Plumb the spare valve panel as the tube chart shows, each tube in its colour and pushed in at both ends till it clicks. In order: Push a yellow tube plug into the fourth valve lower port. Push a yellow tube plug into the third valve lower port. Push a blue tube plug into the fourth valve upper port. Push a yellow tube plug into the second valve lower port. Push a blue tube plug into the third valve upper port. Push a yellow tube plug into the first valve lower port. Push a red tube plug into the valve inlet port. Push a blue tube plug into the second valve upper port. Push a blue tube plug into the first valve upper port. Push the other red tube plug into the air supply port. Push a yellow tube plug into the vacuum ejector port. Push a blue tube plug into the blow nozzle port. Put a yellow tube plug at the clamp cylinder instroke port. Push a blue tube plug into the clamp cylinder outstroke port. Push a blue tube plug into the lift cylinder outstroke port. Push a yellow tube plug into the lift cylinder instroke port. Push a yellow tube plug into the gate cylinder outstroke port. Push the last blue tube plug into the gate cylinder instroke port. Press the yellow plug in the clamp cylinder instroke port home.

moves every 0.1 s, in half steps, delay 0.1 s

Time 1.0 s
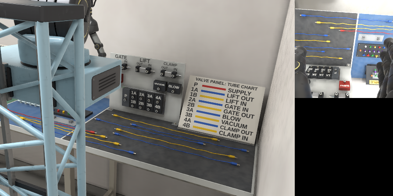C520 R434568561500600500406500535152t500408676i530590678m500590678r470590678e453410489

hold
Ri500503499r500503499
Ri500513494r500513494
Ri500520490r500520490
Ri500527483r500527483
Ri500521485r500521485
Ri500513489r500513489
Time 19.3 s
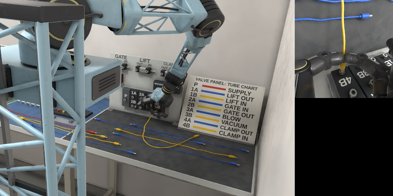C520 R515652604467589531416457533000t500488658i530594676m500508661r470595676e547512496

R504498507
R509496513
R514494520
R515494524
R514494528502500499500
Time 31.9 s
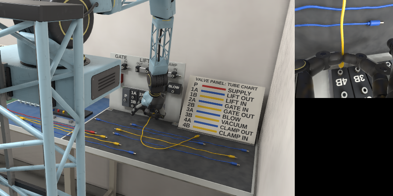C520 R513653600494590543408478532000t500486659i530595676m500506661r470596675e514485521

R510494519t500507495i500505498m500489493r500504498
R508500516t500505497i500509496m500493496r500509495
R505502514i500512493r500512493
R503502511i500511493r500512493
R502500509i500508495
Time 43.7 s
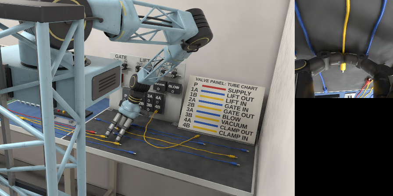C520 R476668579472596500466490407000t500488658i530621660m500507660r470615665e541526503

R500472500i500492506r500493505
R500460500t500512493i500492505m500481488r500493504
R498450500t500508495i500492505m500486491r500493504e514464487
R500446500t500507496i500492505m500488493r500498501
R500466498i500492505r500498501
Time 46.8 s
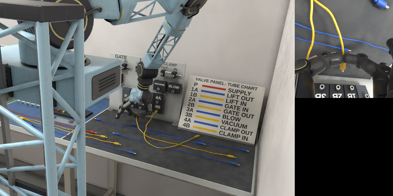C520 R494651591485597518402483508000t500488658i530595676m500507661r470594676e534496509

R535504552498540501500
R529508548500522502500e495534511
R518508535500508500500e503534503
Rt500514491i500499500m500478485e502516500
Rt500515490m500477483
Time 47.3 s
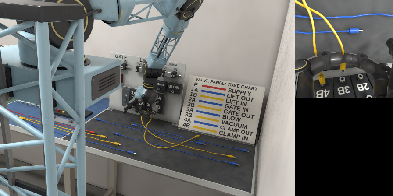C520 R502653603489597519409482537000t500488658i530595676m500507661r470594676e531501512

Rt500512493i500499501m500481488r500498501
R500500500t500508495i500497501m500486492r500497502
Ri500499501m500487492r500498501
R502498509r500501500
R506494518i500502499
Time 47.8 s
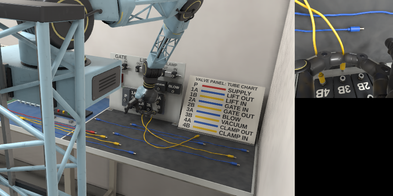C520 R502653603489597520409482537000t500488659i530592677m500508661r470592678e531501513

R509492523
R507496520
R506500518
R504502515i500501500r500500499
R505502512
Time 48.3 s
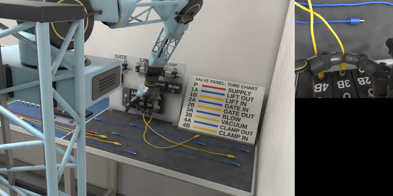C520 R503652608489597520409482537000t500488659i530594676m500508661r470594677e531504513

R504500507
R502498507m500486491r500501500
R502498507t500510493m500483489
Rt500512492m500481487
Rt500513491m500479485
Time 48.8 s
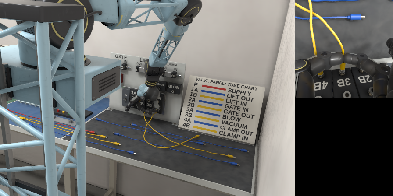C520 R504652610489597520409482537000t500488659i530595676m500508661r470595676e530505514

Rt500515490m500477483
Rt500516489m500475482
hold
R501500502
R502498507
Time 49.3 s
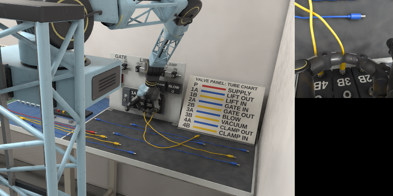C520 R504652610489597520409482537000t500488659i530595677m500507661r470595676e530505514

R507496514502500499500
R508496518
R509496521502502499500
R509498521
R508500518
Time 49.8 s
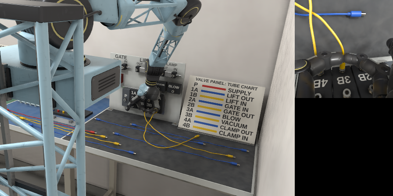C520 R505652611490597521409482537000t500488659i530595677m500507661r470595676e530505514

R504498509
R500498498
R498498493
hold
Rt500514490i500499500m500477484r500498501
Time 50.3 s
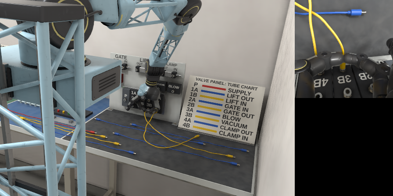C520 R505652611490597521409482537000t500488659i530595677m500507661r470596676e530504514

R499500498500500500500t500515490m500476483
Rt500516489m500475482
Ri500501500
hold
hold
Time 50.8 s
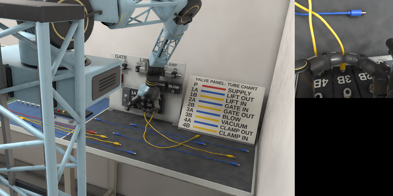C520 R505652611490597522409482537000t500488659i530594677m500507661r470595676e530504514

Rt500513490i500504498m500479484r500503499
Rt500503496i500516491m500493492r500513493
Rt500492500i500523486m500508498r500524485
Rt500490499i500521486m500513499r500522485
Rt500489500i500515488m500514500r500520485
Rt500490500i500509493m500508501r500514488
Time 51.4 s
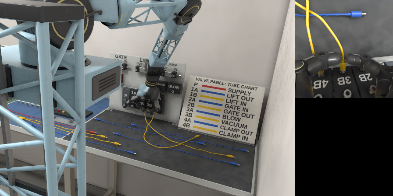C520 R504652611490597521409482537010t500482657i530618662m500516659r470617663e530504514

R502498500m500502501r500509492
Rt500494501r500506494
hold
Rr500504496
hold
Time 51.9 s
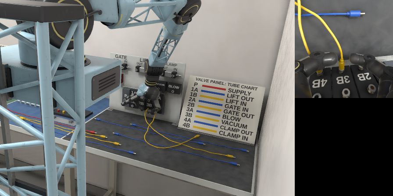C520 R504652611490597521409482537021t500476657i530625657m500520660r470630651e529504514

Rt500497502r500499500
R500492492500496500500r500498502
R495478478500492500500t500498502r500496504
R492466467500478498500r500496505
R489460462503460497500t500501501e532474469
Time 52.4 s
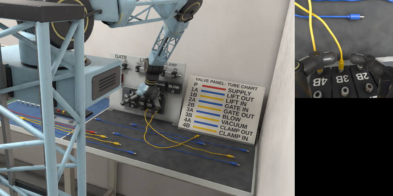C520 R503649608489597521407482533023t500474658i530625657m500520660r470628654e530502513

R486468464503446495500t500503500e541488460
R488476466505440495500t500503499
R485490468505438497500
R487504468505438497500
R489518470504440499500
